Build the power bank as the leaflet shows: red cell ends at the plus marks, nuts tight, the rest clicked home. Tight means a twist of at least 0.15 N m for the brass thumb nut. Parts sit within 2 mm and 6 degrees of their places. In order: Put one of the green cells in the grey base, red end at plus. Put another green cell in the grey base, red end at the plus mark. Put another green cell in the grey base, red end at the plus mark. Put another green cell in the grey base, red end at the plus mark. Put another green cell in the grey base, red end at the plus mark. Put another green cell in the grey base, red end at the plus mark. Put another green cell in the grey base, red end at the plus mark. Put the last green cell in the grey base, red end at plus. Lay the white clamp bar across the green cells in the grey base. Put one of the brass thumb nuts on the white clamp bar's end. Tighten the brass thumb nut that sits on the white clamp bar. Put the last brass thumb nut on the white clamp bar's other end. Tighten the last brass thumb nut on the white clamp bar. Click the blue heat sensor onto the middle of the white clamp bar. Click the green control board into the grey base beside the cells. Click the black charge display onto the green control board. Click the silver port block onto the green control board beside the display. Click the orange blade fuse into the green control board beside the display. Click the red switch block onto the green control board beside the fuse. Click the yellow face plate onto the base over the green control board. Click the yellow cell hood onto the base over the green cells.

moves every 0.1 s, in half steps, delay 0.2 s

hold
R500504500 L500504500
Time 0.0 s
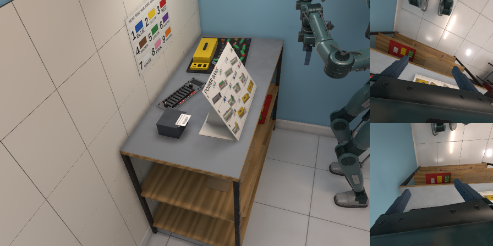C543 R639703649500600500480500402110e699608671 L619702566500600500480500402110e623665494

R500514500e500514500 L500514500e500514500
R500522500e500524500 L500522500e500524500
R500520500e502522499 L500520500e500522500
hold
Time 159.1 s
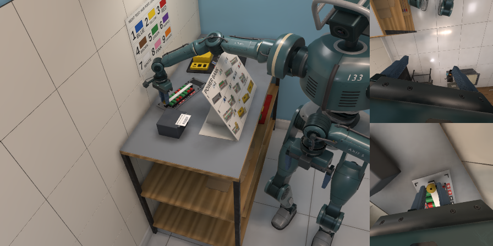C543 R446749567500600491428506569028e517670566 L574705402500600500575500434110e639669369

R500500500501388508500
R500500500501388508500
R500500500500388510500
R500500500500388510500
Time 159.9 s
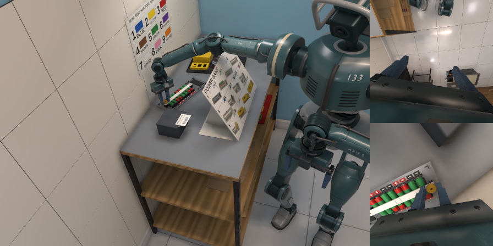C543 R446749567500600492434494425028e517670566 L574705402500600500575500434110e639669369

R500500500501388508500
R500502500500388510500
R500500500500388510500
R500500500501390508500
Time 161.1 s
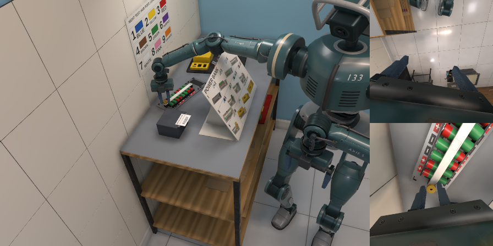C543 R446749567500600491598502518028e517670567 L574705402500600500575500434110e639669369

hold
R500500500500496500500
R500500500
hold
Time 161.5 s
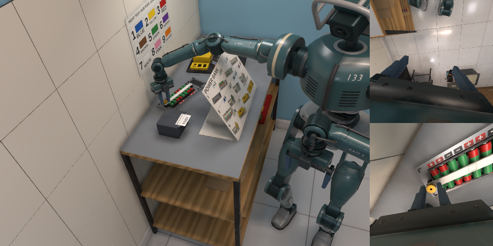C543 R446749567500600491584505554028e517670566 L574705402500600500575500434110e639669369

R500500500500502500486
hold
R500500500500500500500
hold
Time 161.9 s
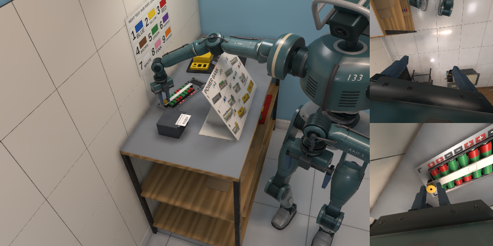C543 R446749567500600491584505554022e517670566 L574705402500600500575500434110e639669369

R500500500500508500500
R500500500500546497500
R500500500501588493500
R500500500500610490500
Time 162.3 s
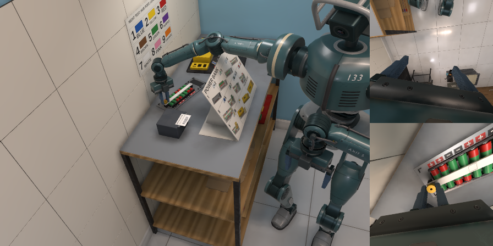C543 R446749567500600491587504549022e517670567 L574705402500600500575500434110e639669369

R500500500498612490500
R500500500498614490500
R500500500500614490504
R500500500500614490500
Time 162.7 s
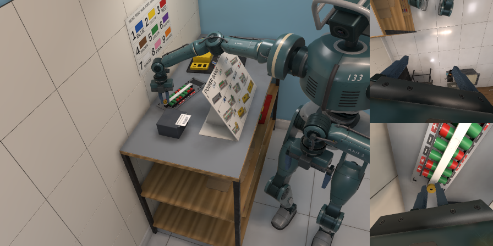C543 R446749567499600491596498473021e518670567 L574705402500600500575500434110e639669369

R500500500499614489500
R500500500498614490500
R500498500498614490500
R500498500498614490500
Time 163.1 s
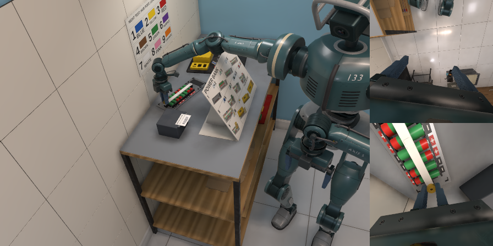C543 R446749567500600492544493410021e517670567 L574705402500600500575500434110e639669369

R500498500498614490500
R500498500498614490500
R500498500496612492500
R500498500498614493500
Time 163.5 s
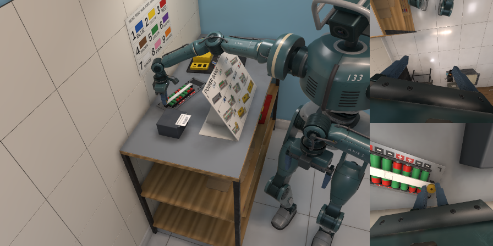C543 R446749567500600492462493408021e517671566 L574705402500600500575500434110e639669369

R500498500499614492500
R500498500499614489500
R500498500499614489500
R500500500500616490500
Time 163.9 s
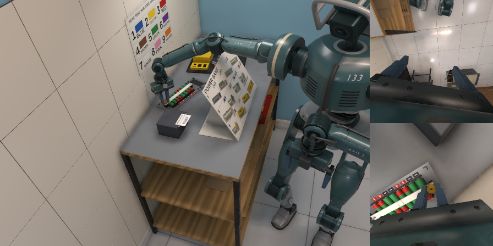C543 R446749567500600492406497466021e517670567 L574705402500600500575500434110e639669369

R500500500500614490500
R500500500499614492500
R500500500499606492515
R500500500498568493507
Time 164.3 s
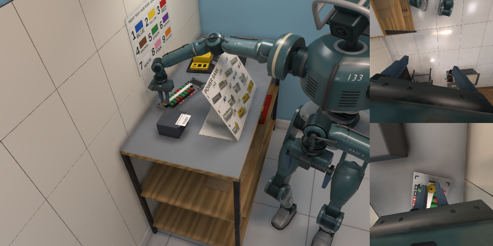C543 R446749567500600492412504548021e518670567 L574705402500600500575500434110e639669369

hold
R503500500
R503500500500492500500
R500500500502454504500
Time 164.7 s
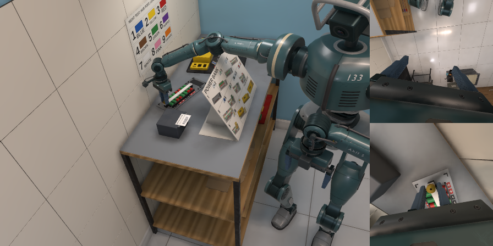C543 R446749567500600491438507578028e517670567 L574705402500600500575500434110e639669369

R500500500502412507500
R500500500501390508500
R500500500501386508500
R500500500501388508500
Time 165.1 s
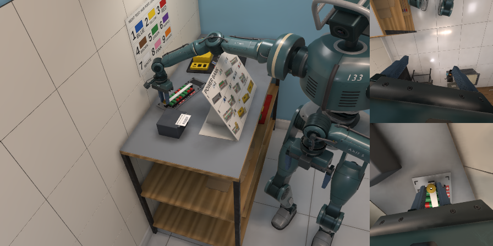C543 R446749567500600492411504545028e517670567 L574705402500600500575500434110e639669369

R500500500500386510500
R500502500500386510500
R500500500501386508500
R501500498501386508500
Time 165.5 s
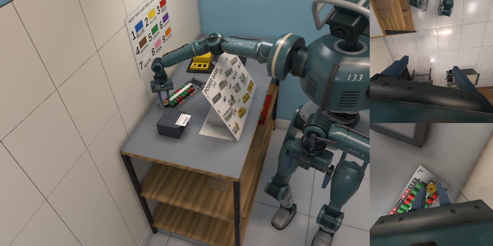C543 R446749567500600491407497464028e518670567 L574705402500600500575500434110e639669369

R500500500500386510500
R500500500500384510500
R500500500501386508500
R500500500502386510500
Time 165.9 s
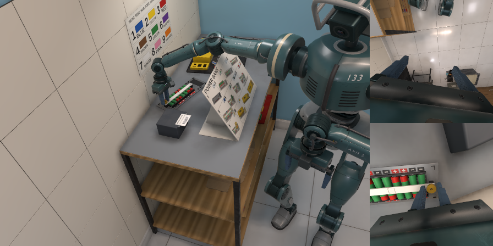C543 R446749567500600491464492407028e517671567 L574705402500600500575500434110e639669369

R500500500501388511500
R502500501501386508500
R500500500501386508500
R500500500500388510500
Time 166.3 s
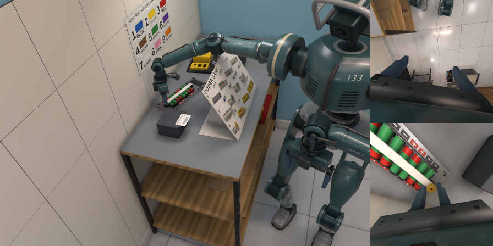C543 R446749567500600492546493412028e518670567 L574705402500600500575500434110e639669369

R500500500500386510500
R500500500501384508500
R500500500501386508500
R500500500501386511500
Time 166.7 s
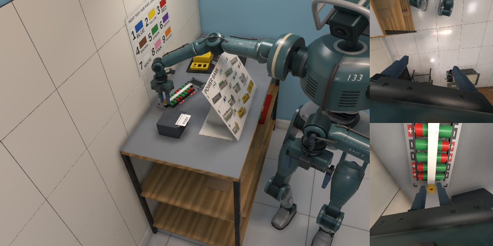C543 R446749567500600491597498475028e517671567 L574705402500600500575500434110e639669369

R500500500500394510500
R500500500501432506500
hold
hold
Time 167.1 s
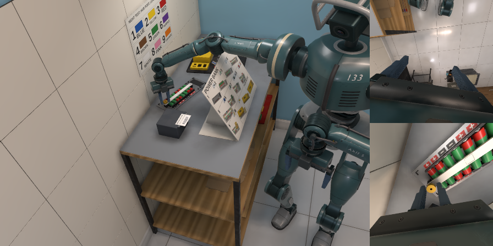C543 R447749567500600491586504550028e518671567 L574705402500600500575500434110e639669369

R500500500500500500500
hold
R500500500
R500500500500500500486
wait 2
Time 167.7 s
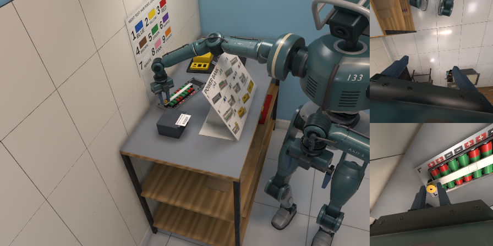C543 R446749567500600491584505554028e518671567 L574705402500600500575500434110e639669369

hold
R500500500500508500500
R500500500500546497500
R500500500501588493500
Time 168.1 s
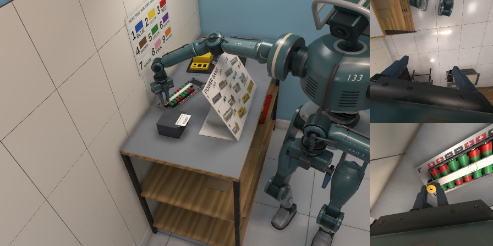C543 R446749567500600491584505554022e518671567 L574705402500600500575500434110e639669369

R500500500500610490500
R500500500499614489500
R500500500498614490500
R502498501498616490500
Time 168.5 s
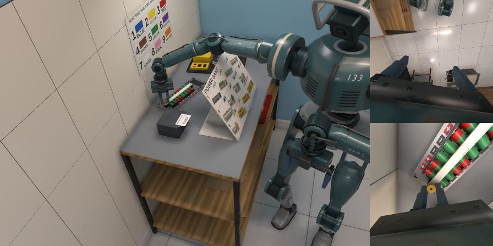C543 R446749567500600492600500494022e518671567 L574705402500600500575500434110e639669369

R502498501499614489500
R502498501499612489500
R500498500498614490500
R500498500498614490500
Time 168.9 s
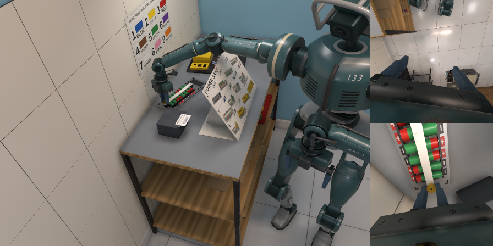C543 R446749567500600492562494421022e518670567 L574705402500600500575500434110e639669369

R500498500498616490500
R500498500498614490500
R500498500498614490500
R500498500499612492500
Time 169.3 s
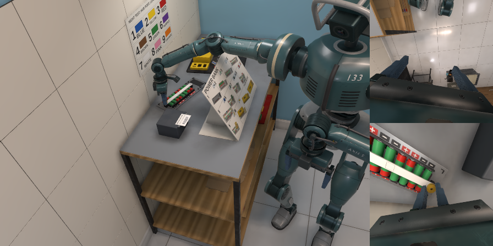C543 R446749567500600492482492402022e517671567 L574705402500600500575500434110e639669369

R500498500499614492500
R500498500499614492500
R501498498499614492500
R501498498499614492500
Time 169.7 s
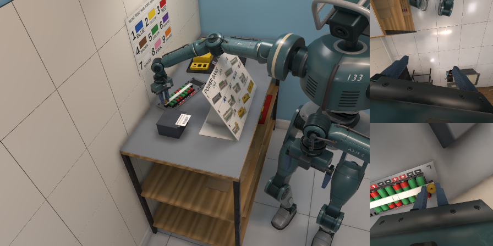C543 R446749567500600492415496448021e518671567 L574705402500600500575500434110e639669369

R501500498498614490500
R501500498499614489504
R500498500499612489500
R500498500499604492514
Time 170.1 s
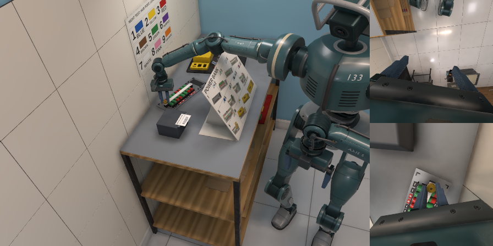C543 R446749567499600491404502529021e518670567 L574705402500600500575500434110e639669369

R500498500499566494507
R503502500500518497500
R501502498500458503500
R500500500499412507500
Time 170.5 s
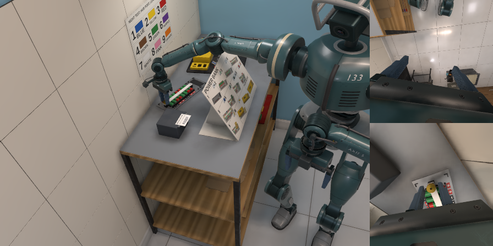C543 R446749567500600492437506578030e518671567 L574705402500600500575500434110e639669369

R500500500500390510500
R500500500501386508500
R500500500501386508500
R500500500501388508500
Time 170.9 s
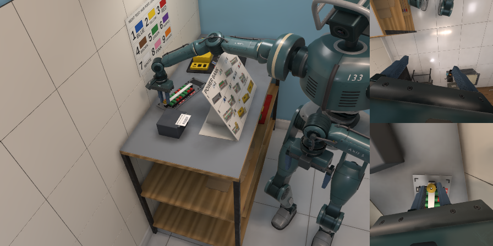C543 R446749567500600492403502525028e518670567 L574705402500600500575500434110e639669369

R502502501500386510500
R500500500500386510500
R500500500501386508500
R500500500501386508500
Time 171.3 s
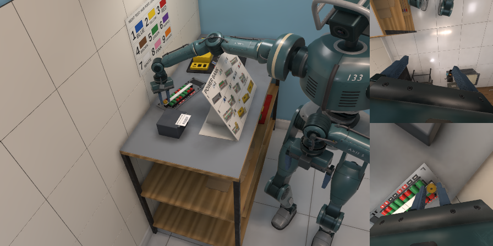C543 R446749567500600491416495445028e518671567 L574705402500600500575500434110e639669369

R500500500500386510500
R500500500500386510500
R500500500502386510500
R500500500502386510500
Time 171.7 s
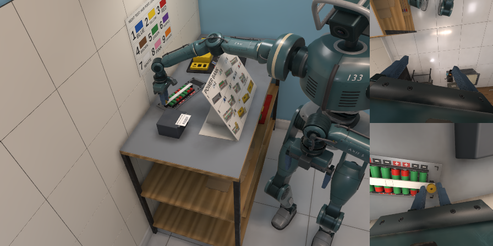C543 R446749567500600491485491402028e518671567 L574705402500600500575500434110e639669369

R500498500500386510500
R500500500500388510500
R500500500501386508500
R500500500502386510500
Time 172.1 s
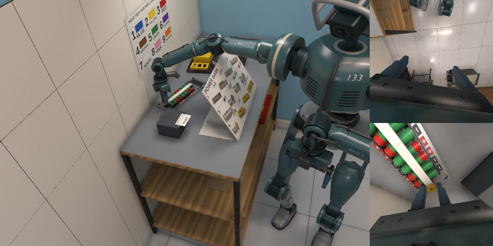C543 R446749567500600491563493423028e518671567 L574705402500600500575500434110e639669369

R500500500500388510500
R500500500501388508500
R500502500501384508500
R500500500501392508500
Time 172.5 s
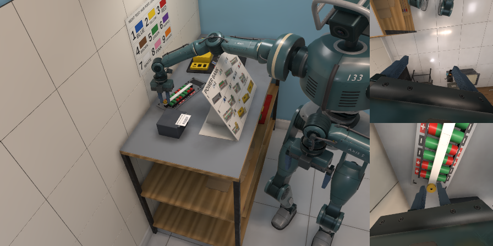C543 R446749567500600491600500496028e518671567 L574705402500600500575500434110e639669369

R502500501501432506500
hold
R500500500
R498500499500500500500
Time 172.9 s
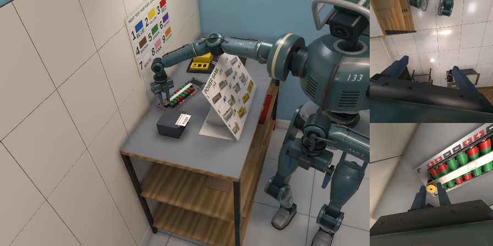C543 R447749567500600492584504554028e518671567 L574705402500600500575500434110e639669369

hold
R500500500
R500500503500500500486
hold
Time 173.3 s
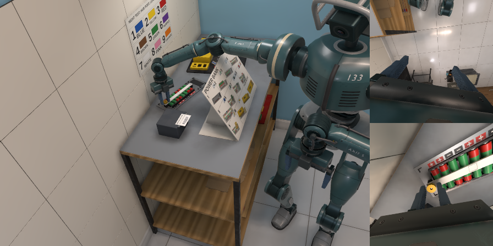C543 R446749567500600492584504555028e518671567 L574705402500600500575500434110e639669369

R500500500
hold
hold
hold
R500500500500546497500
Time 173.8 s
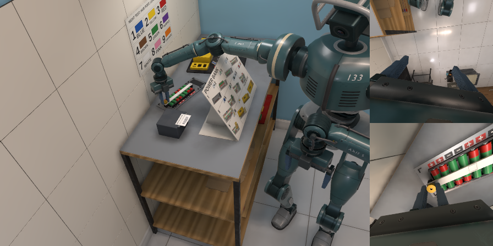C543 R446749567500600491584504555022e518671567 L574705402500600500575500434110e639669369

R500500500501594493500
R500500500500612490500
R500500500500614490500
R500500500499614492500
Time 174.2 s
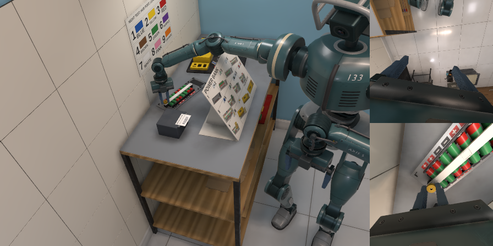C543 R446749567500600492600501504022e518671567 L574705402500600500575500434110e639669369

R500498500498612490500
R500498500498614490500
R500498500499614489500
R500498500498614490500
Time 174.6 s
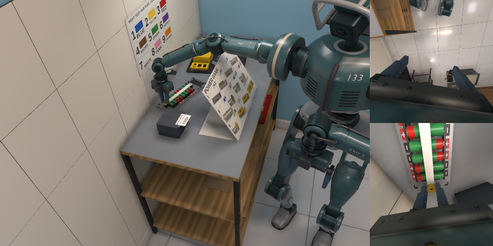C543 R446749567499600492570495428022e518670567 L574705402500600500575500434110e639669369

R500498500498608490500
R500498500496582492500
R500498500497556495500
R500498500497542497500
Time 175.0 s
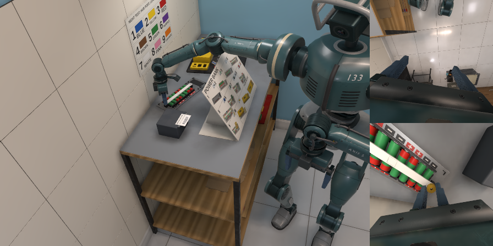C543 R446749567500600493508493401022e518671567 L574705402500600500575500434110e639669369

R500498500498538499500
R500498500498538496500
R500498500498542496500
R500498500498568496500
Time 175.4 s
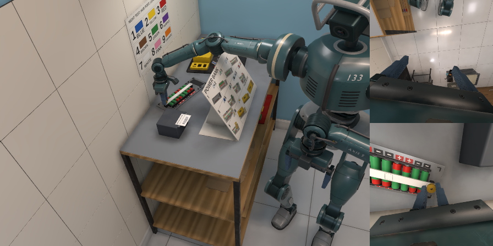C543 R446749567500600492473492404022e518671567 L574705402500600500575500434110e639669369

R500498500498596493500
R500498500499612492500
R500498500500608490500
R500498500501582493500
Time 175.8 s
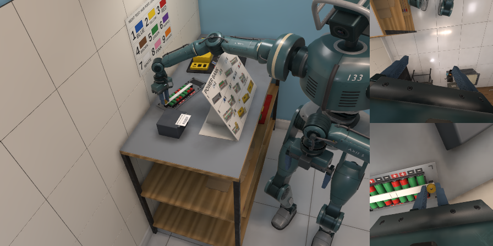C543 R446749567500600491421494439022e518671567 L574705402500600500575500434110e639669369

R500498500498554496500
R500498500500540497500
R500498500500538497500
R500500500500538497500
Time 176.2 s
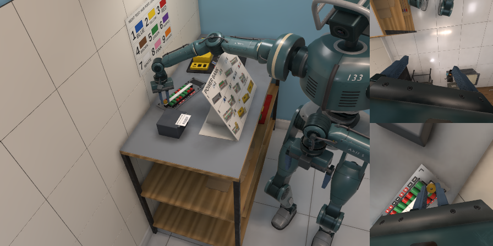C543 R446749567500600491402498482022e518671567 L574705402500600500575500434110e639669369

R500500500501538496500
R500500500499538494500
R500500500498536496500
R500498500500536497500
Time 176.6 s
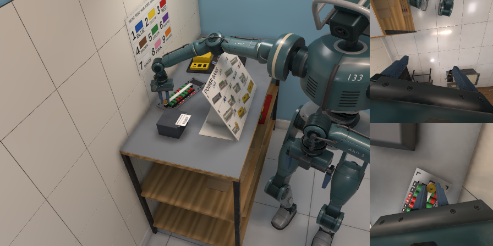C543 R446749567500600492401501511022e518671567 L574705402500600500575500434110e639669369

R500498500500538497500
R500498500500538497500
R500498500499538494500
R500498500499538494500
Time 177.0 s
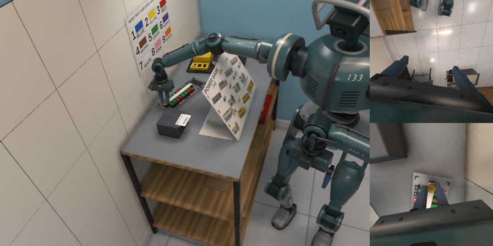C543 R446749567499600492407502538022e518670567 L574705402500600500575500434110e639669369

R500500500498538496500
R500500500500536497500
R500500500500536497500
R500500500498538496500
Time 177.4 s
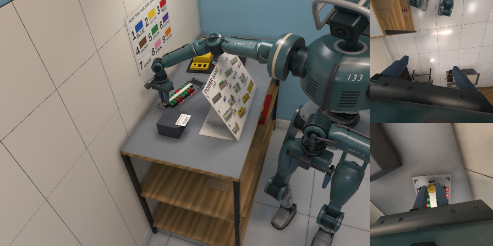C543 R446749567499600492421505562022e518671567 L574705402500600500575500434110e639669369

R500500500498536496500
R500498500498522496500
hold
hold
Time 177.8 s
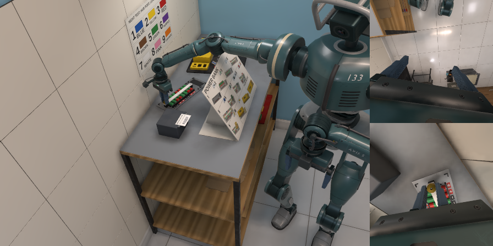C543 R446749567500600492438506578022e518671567 L574705402500600500575500434110e639669369

hold
R500500500498524499500
R500500500498546496500
R500500500498536496500
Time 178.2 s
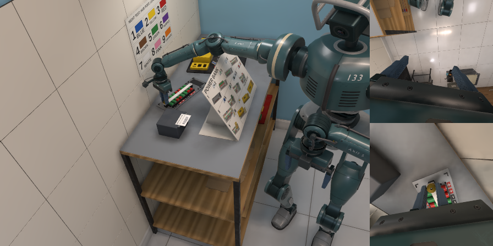C543 R446749567500600492444506582022e518671567 L574705402500600500575500434110e639669369

hold
hold
hold
R500498500498524499500
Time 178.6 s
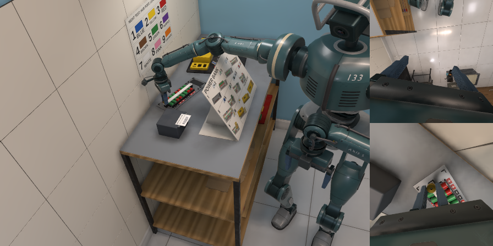C543 R446749567500600492458507590022e518671567 L574705402500600500575500434110e639669369

R500498500498546496500
R500498500498534496500
hold
R500498500497502500500
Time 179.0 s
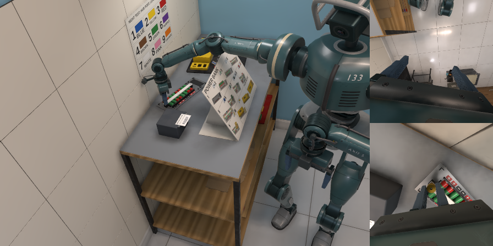C543 R446749567500600492478507597022e518671567 L574705402500600500575500434110e639669369

hold
hold
R500498500498500499514
R500498500498500499506
